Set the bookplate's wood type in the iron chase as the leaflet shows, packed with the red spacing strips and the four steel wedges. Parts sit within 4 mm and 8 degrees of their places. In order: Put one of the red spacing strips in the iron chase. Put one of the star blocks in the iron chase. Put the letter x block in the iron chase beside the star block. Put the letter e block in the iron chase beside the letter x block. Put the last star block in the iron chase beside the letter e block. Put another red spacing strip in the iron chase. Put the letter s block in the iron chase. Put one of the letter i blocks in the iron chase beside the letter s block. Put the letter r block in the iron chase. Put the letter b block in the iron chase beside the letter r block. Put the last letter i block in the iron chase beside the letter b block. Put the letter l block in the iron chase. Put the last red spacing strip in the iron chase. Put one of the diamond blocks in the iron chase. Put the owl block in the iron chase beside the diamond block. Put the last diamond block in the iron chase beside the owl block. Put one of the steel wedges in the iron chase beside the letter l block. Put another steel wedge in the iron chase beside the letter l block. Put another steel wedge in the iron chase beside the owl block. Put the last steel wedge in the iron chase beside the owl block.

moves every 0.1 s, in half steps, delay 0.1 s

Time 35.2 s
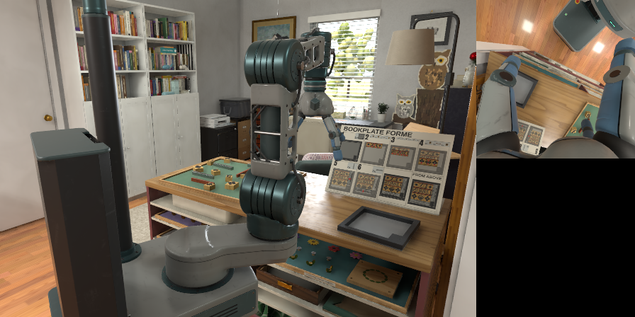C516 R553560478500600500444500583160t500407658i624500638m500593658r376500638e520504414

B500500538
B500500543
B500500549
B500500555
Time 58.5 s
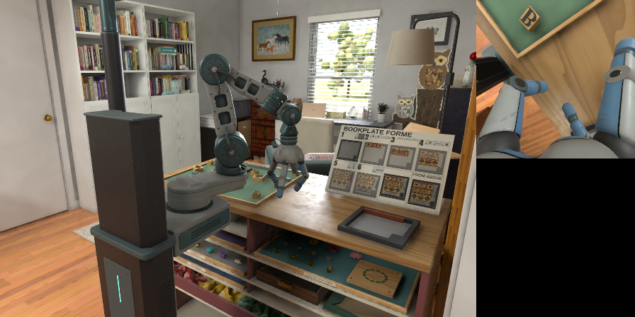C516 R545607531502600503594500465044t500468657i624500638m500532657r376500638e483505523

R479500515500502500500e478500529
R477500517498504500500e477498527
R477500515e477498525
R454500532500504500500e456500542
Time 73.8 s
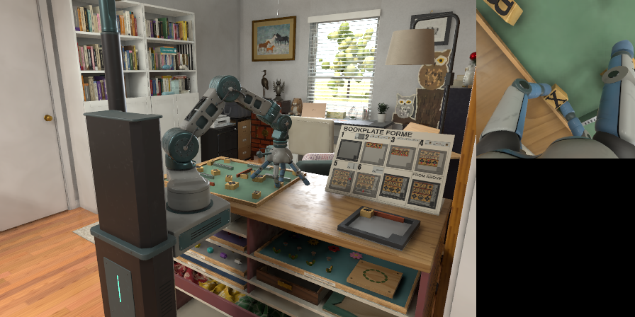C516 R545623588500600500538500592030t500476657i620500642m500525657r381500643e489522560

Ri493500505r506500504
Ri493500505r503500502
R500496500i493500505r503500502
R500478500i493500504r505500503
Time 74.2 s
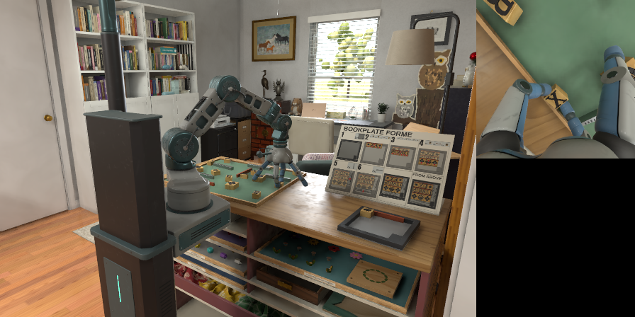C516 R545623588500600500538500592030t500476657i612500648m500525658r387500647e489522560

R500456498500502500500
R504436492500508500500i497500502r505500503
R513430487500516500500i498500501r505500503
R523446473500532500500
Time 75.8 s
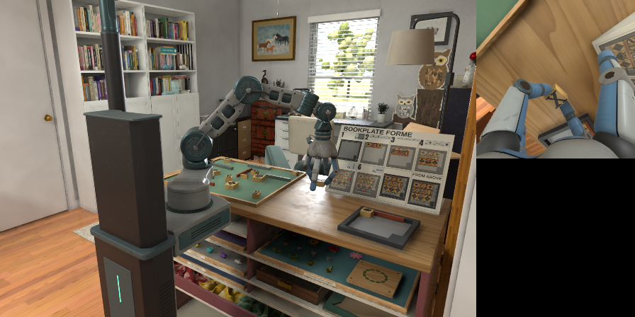C516 R581607546500600500585500447030t500476657i604500652m500525658r395500652e510522544

R564500425500588500500e558528465
R562500425500588498500e558526463
R562500423500590498500e556526461
R562502425500590498500
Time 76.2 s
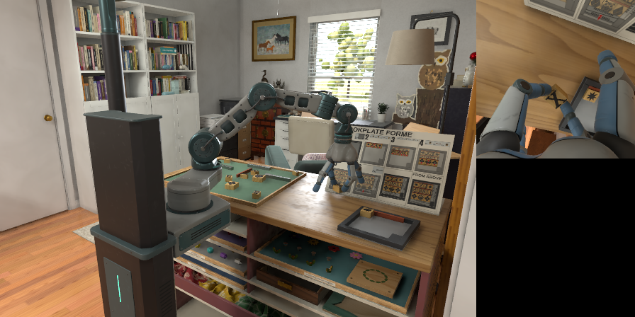C516 R595607530500600500534500406030t500476657i604500652m500525658r395500652e523528537

R564506427500588498500
R562514427500586500500
R560524429500582500500
R549530439500572498500
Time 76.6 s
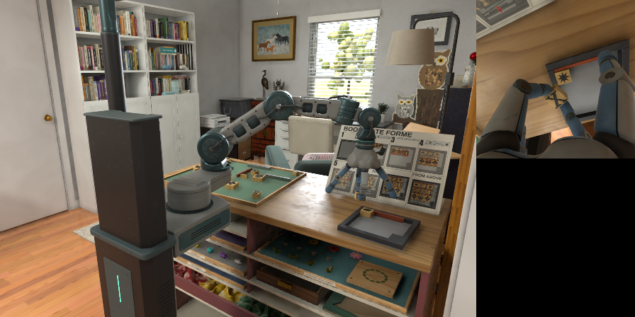C516 R608609514499600500470500404030t500476657i604500652m500525658r395500652e536534528

R541532452500558498500
R528526467500538498500
R517520479500522498500
R507508490500510498500
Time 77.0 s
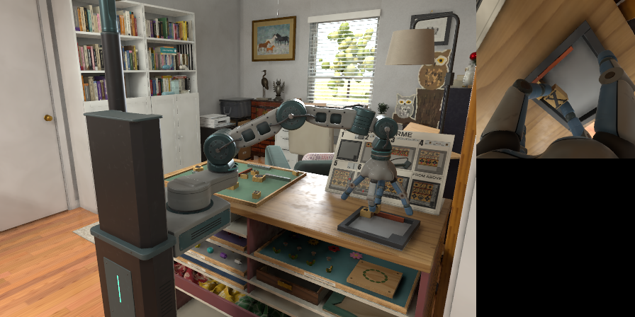C516 R616616505499600500437500422030t500476657i604500652m500525658r395500652e546541520

R502502498
hold
hold
R502498502
R504500504500498500500t500504499i501500500r499500499
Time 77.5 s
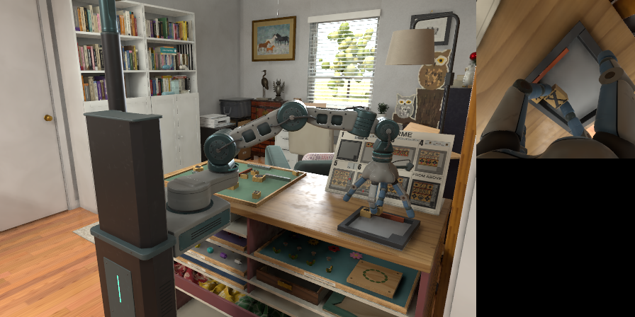C516 R617616504500600500435500424030t500476657i604500652m500525658r395500652e547542519

R504516502i502500499m500492497r498500499
R500530502i503500498r497500498e504518502
R498532500i503500498m500493497r497500498
R498526502i503500498r497500498
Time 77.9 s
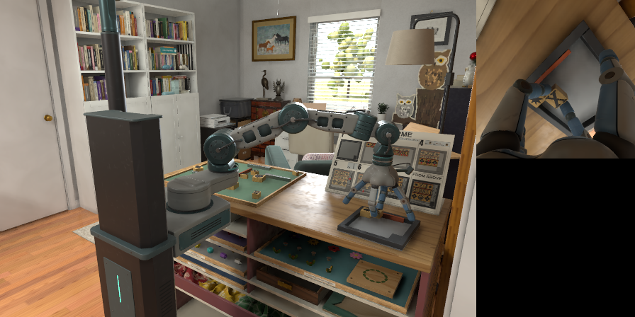C516 R617620505500600500436500423030t500476658i607500651m500525658r393500651e547544519

R498516502
R496510504i502500499r498500499
R496504504i502500499r498500499
hold
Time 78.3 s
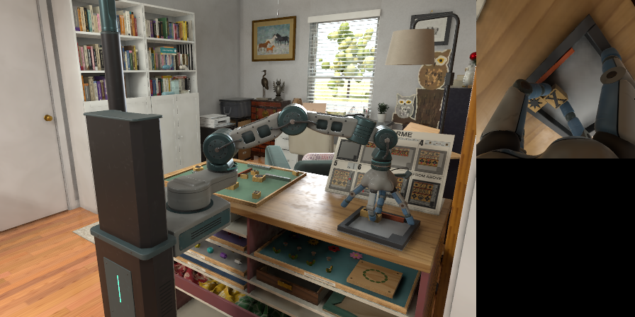C516 R616624506500600500436500423030t500476658i609500649m500525658r390500649e547545520

R500500500i501500499
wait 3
Rt500502499m500497499
Rt500501500m500501500
Rt500498500m500502500
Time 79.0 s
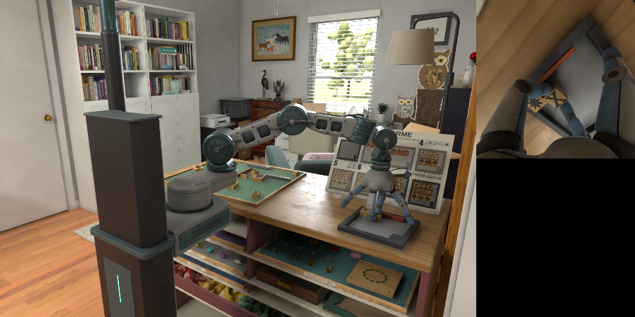C516 R616624506500600500436500423030t500476658i611500648m500525658r389500649e547545520

Rt500496500m500504500
Rt500493499i504500498m500505499r496500497
Rt500495499i508500494m500503499r492500494
Rt500498500i510500493r490500492
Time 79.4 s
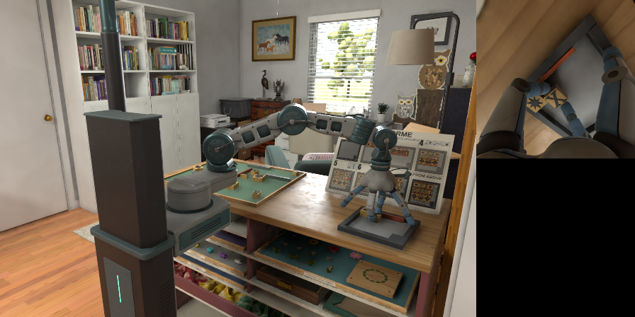C516 R616624506500600500436500423038t500471658i612500648m500529658r389500648e547545520

Ri508500493r491500493
R502498496508500492500i506500495r494500495
R500494492525500477500i503500497e467466452
R500490494536500470500r498500498
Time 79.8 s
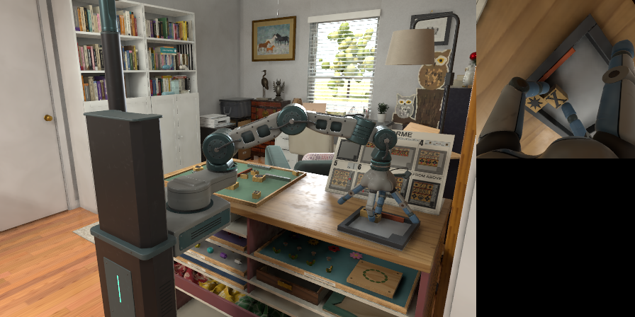C516 R617624505502600502436503423040t500471657i622500640m500530657r378500640e546545519

R502488502536502472500i501500499
R507492512525500481500
R509496515515500489500
R513496513
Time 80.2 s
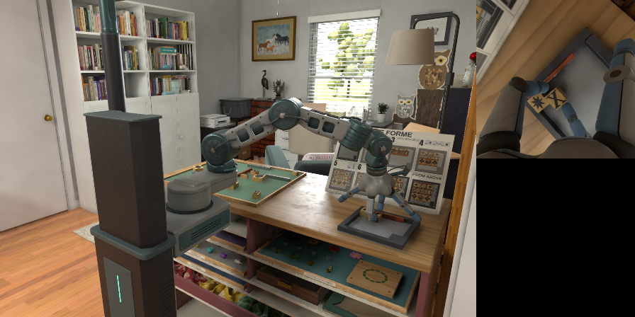C516 R618622506520595523439530427042t500470658i624500639m500530657r376500638e540539509

R513498515504500498500
R511500515
R508502508
R504500504
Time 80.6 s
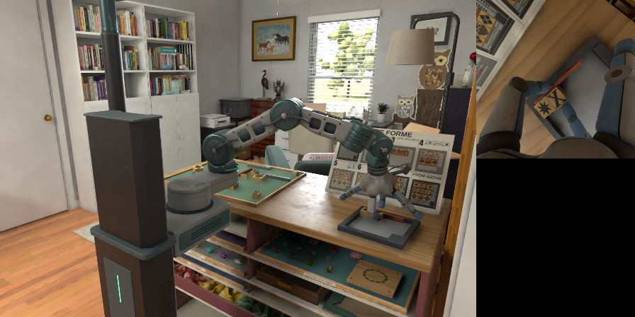C516 R621621510522594526440534428042t500470658i624500638m500530657r376500638e542539509

R502500502
Rm500498500
Rm500497500
hold
R500500498m500496500
R496498496
R494486494m500496499
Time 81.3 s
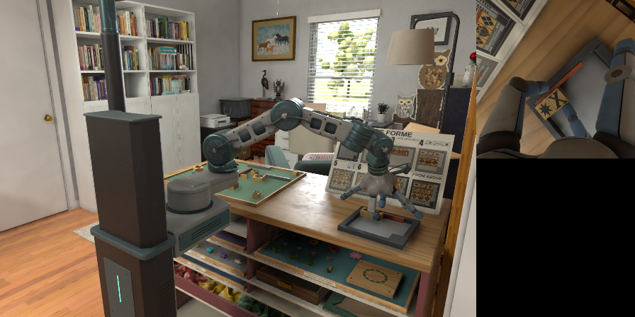C516 R621621510522594526440534428043t500470658i624500638m500532658r376500638e542539509

R496468496
R494452502498496502500m500499499
R487440511496490504500m500501500
R473444525492478508500t500498499m500504500
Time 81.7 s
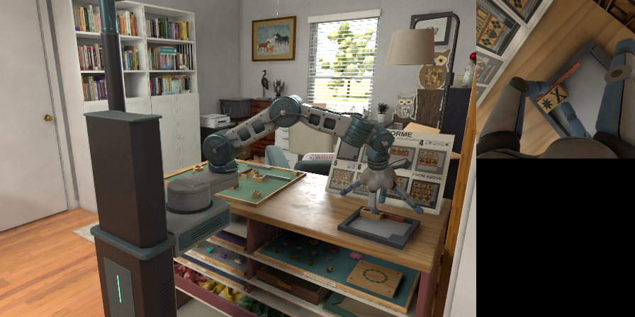C516 R620615509522594526440534427039t500470658i624500638m500528657r376500638e541536509

R454464540485460511500e488488531
R435484557479444515500t500499500e479498555
R416496574475428513500e460504578
R403500583473418511500
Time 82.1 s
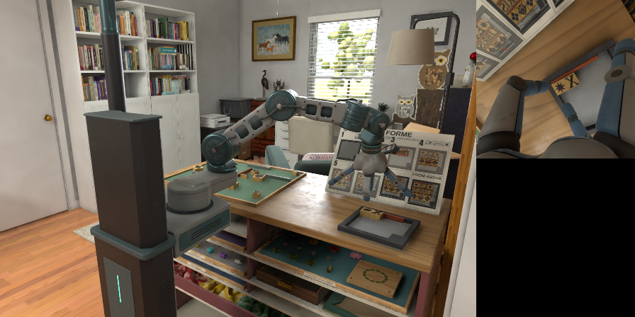C516 R611607516509598520460522411045t500468657i624500638m500532657r376500638e537532515

R395500587474414507500
R393498588478412503500
R391500588482412501500e389496588
R391500586488412499500e390478566
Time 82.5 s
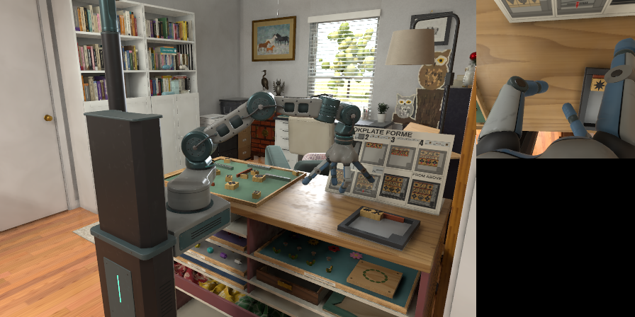C516 R589607534498600505519505402045t500468658i624500638m500532657r376500638e519535535

R391500584492412500500
R391500584496412500500
R391502584498414502500
R393502586498414502500
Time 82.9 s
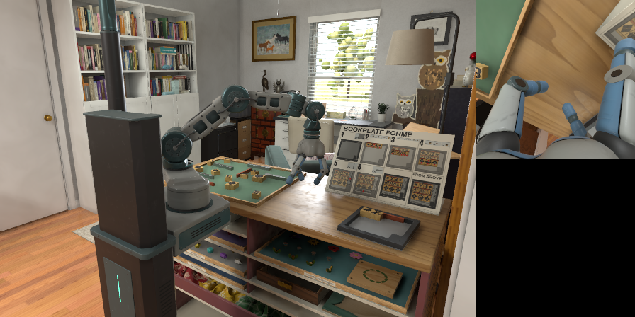C516 R566607551499600498574500433045t500468658i624500638m500532657r376500638e496529545

R393500584498414502500e413476517
R393500584498414502500e417482514
R393500584500414502500e423484510
R395500585500412502500e427484508
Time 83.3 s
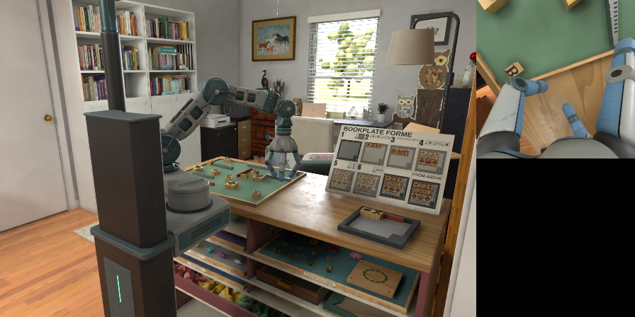C516 R543607569500600497600499491045t500468658i624500638m500532657r376500638e478523548

R395500585500412502500e433488508
R395500585500414500500e439492511
R393502584500414500500
R395508583500416500500
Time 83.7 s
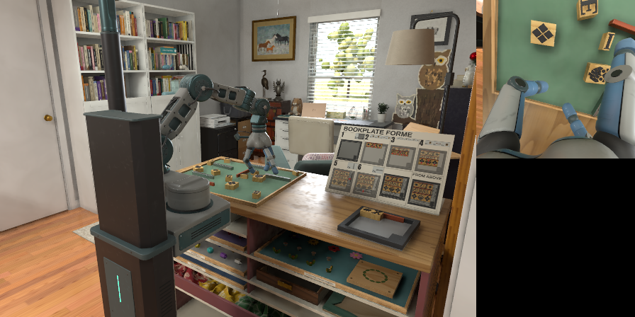C516 R521607587502600497585500553045t500468658i624500638m500532657r376500638e463520550

R398516581500418502500
R408522573500424502500
R423524562500436500500
R444524545500454500500e477516513
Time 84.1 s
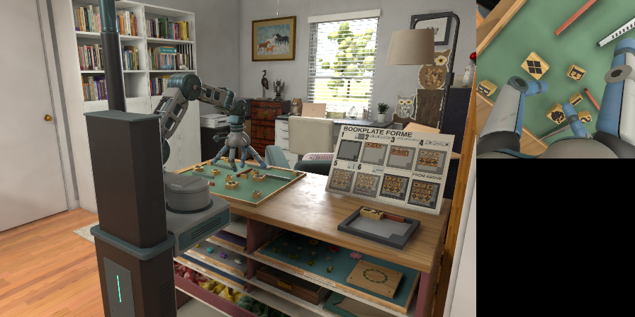C516 R499610604503600499539500592045t500468658i624500638m500532657r376500638e453520554

R464518530500470500500
R481510515502484502500
R494504506
R500502500500500500500
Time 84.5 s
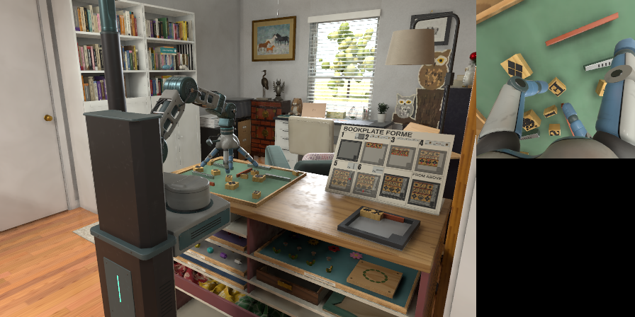C516 R490614611503600499515500599045t500468658i624500638m500532657r376500638e450523556

hold
hold
hold
R500518498
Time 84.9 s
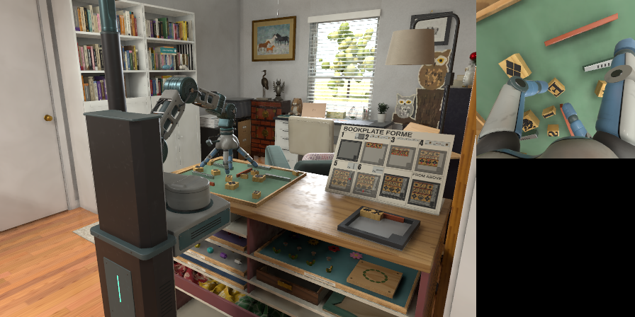C516 R490614611503600499514500599045t500468658i624500638m500532657r376500638e450523556

R500536500
R500540500
R500532500
R500522498
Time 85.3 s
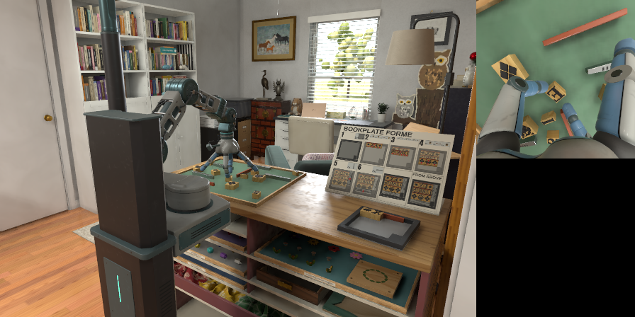C516 R490620611503600499515500599045t500468658i624500638m500532657r376500638e451524558

R500514500t500505500m500495500
hold
Rt500505500
Rt500505500m500495500
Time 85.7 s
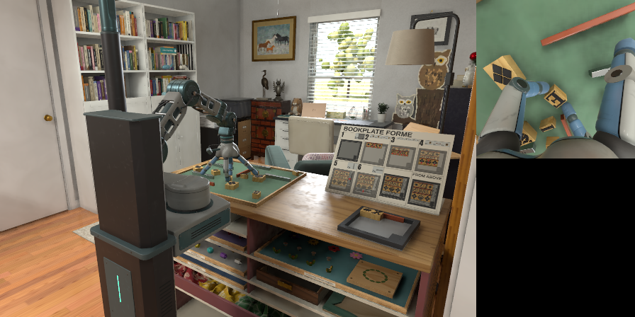C516 R490623611503600499515500599038t500472658i624500638m500529657r376500638e451526559

Rt500505500m500495500
Rt500505500m500495500
Rt500502499m500497499r501500501
Rt500505497i496500504m500493496r505500505
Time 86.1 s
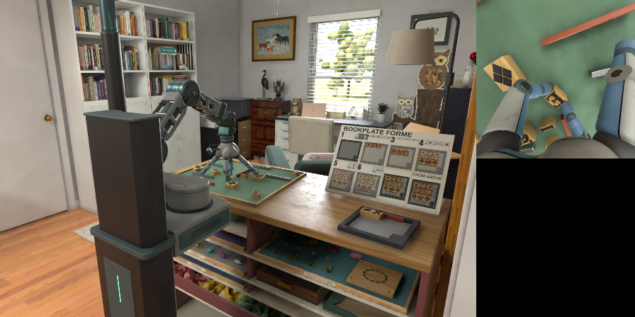C516 R490623611503600499515500599031t500476658i624500638m500526658r376500638e451526559

Ri493500506r507500506
Rt500506498m500491497r507500506
Ri493500505r507500505
Ri493500505r507500505
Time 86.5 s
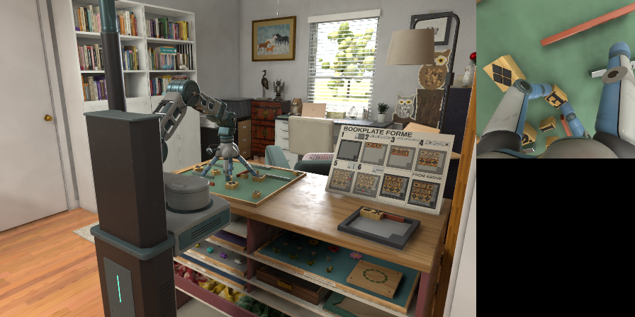C516 R490623611503600499515500599030t500477657i618500644m500525657r383500644e451526559

Ri493500505r507500505
R500496500i493500505r507500505
R500478500i493500504r507500504
R502456498
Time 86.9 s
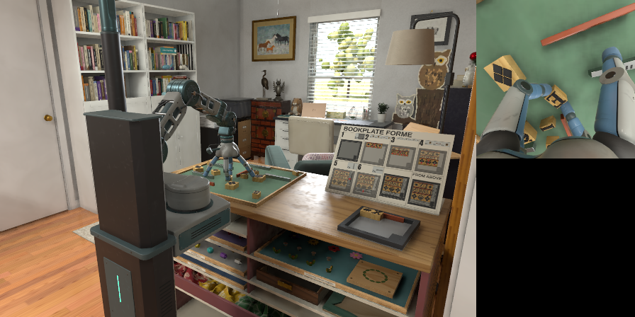C516 R490623611503600499515500599030t500477658i609500650m500525658r391500650e451525559

R510434493500506500500
R521428483500516500500
R540446466500532500500
R559470449500548502500e519494475
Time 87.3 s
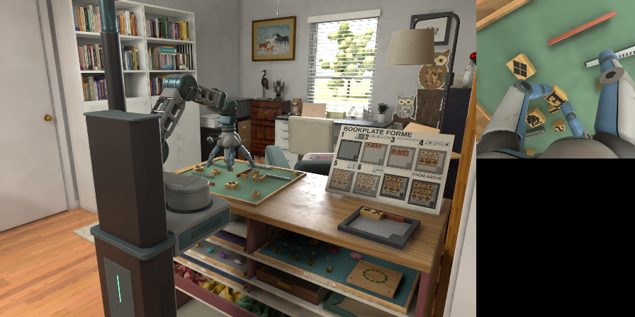C516 R493609609504600500523500597030t500477658i605500651m500525658r395500652e450521555

R580490432500564502500
R596498419500576500500
R605500411498584500500
R607500410498586500500
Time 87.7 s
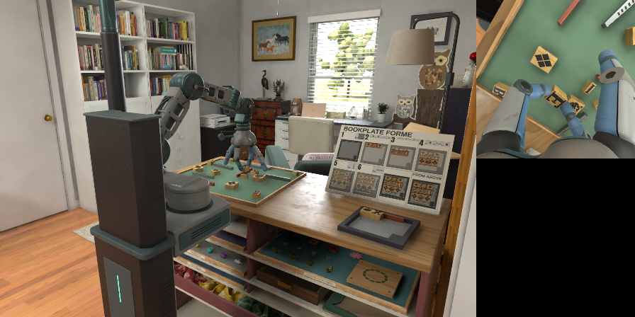C516 R511607594502600498566500575030t500477658i605500651m500525658r395500652e456519551

R607500410500586500500e559510485
R607500408500586500500e565516485
R607500408500586500500e569516488
R609500410500586498500e575516490
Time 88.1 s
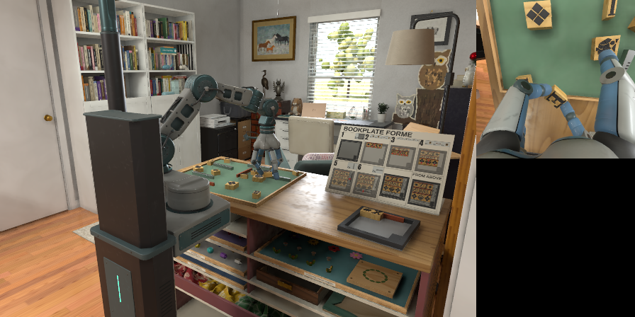C516 R534607574500600497598500520030t500477658i605500651m500525658r395500651e469521548

R609500410500586498500e581522488
R607500408500586500500e587526487
R607500408500586500500e593528485
R609500410498586498500e593534483
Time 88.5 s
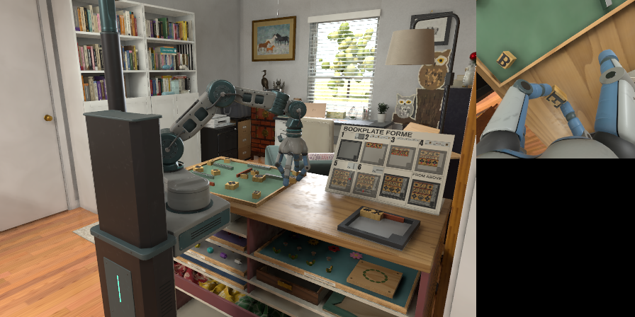C516 R557607555498600497590501457030t500477658i605500651m500525658r395500651e486525546

R607500410498586498500
R607502408500586498500
R609502408500586498500
R609500408500586498500
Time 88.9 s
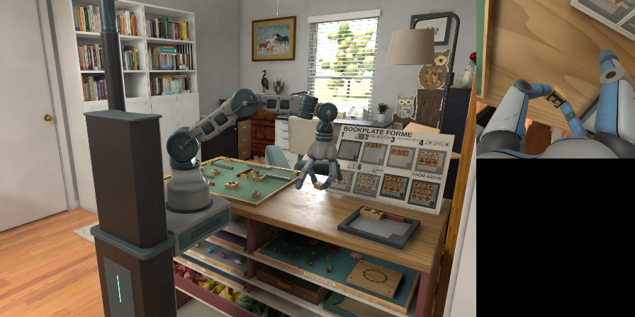C516 R580607536497600498547500412030t500477658i605500651m500525658r395500651e508533541

R607502408500586498500
R607506408500586498500
R605516409500584498500e606538432
R601526413500580498500e596532425
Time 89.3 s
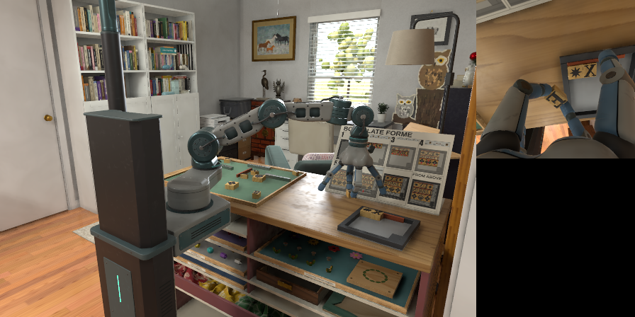C516 R603608517496600500484499401030t500477658i605500651m500525658r395500651e532541531

R588532425500568496500e580530428
R571532440500554496500e563526437
R548528463500538498500
R529520478500522498500
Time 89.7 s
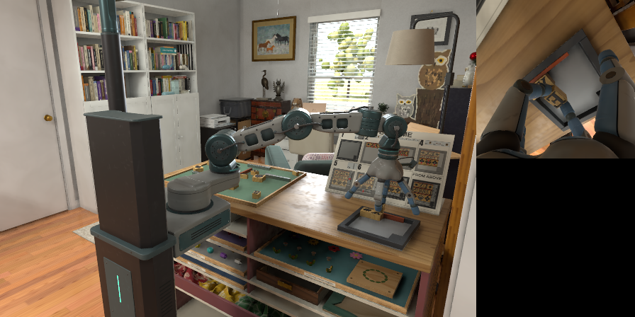C516 R620614502496600501441499419030t500477658i605500651m500525658r395500651e550548517

R512512493500510496500
R504502498
hold
hold
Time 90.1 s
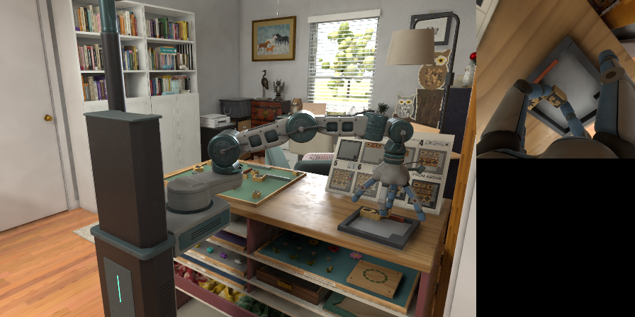C516 R623616500498600502435500424030t500477658i605500651m500525658r395500651e553550514

R500516500
R502530502t500504498
R502534502t500504499i501500500r499500500
R500526502i502500499m500492497r498500499
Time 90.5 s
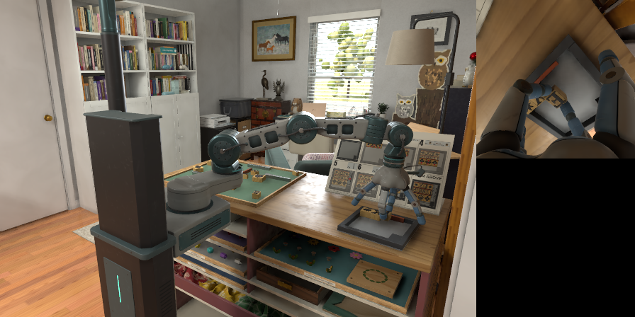C516 R623620500498600502435500424030t500477658i605500651m500525658r395500651e554551514

R496516502t500504499i503500499r497500499
R494508504i503500498m500493497r497500498
R498504504
Ri502500499r498500499
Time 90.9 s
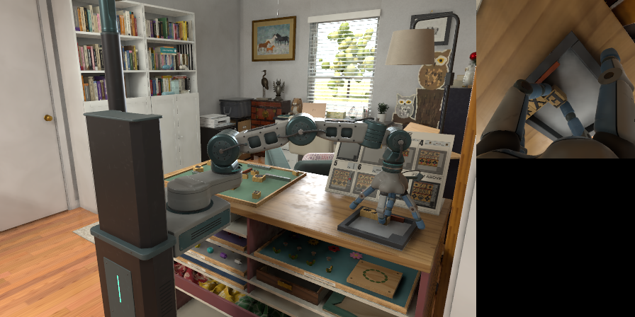C516 R622624500498600502435500424030t500476658i609500650m500525658r391500650e553552514

R500500500
Ri501500499r499500499
Ri502500498r498500498
hold
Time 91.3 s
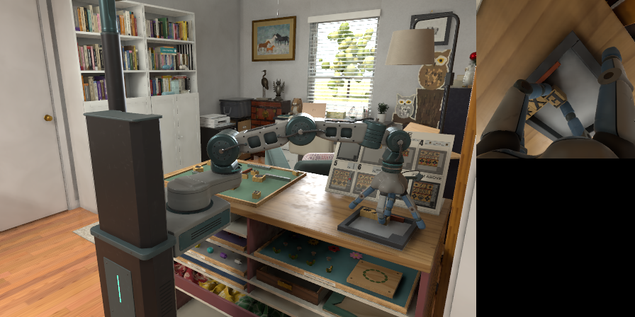C516 R622624501498600502435500424030t500476658i610500649m500525658r390500649e553552515

Rt500503499i501500500m500495498r499500500
Rt500501499i499500501m500498499r501500501
Rt500499500m500501500
Rt500497500m500503500
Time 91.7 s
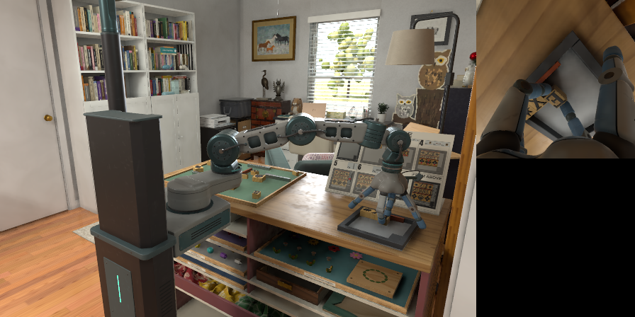C516 R622624501498600502435500424031t500476658i611500648m500526658r389500648e553552515

Rt500495500m500505500
Rt500494500i506500495m500505500r494500495
Rt500496500i510500492m500502500r490500492
Rt500499500i510500492r489500492
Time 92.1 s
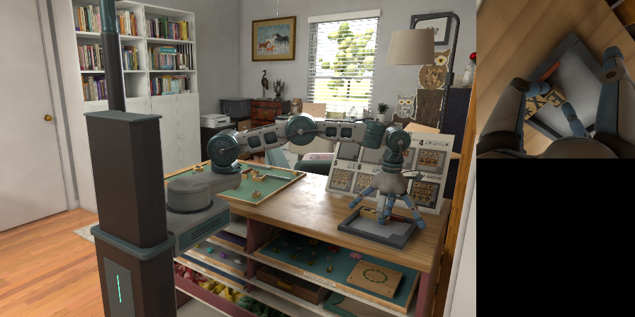C516 R622624500498600502435500424041t500471658i613500647m500531658r387500647e553552515

R500500500502500498500t500499500i508500494
R500496496513500487500t500499499i505500496r495500496e482472471
R498492492523500473500
R498490496530502468500t500499500i501500499
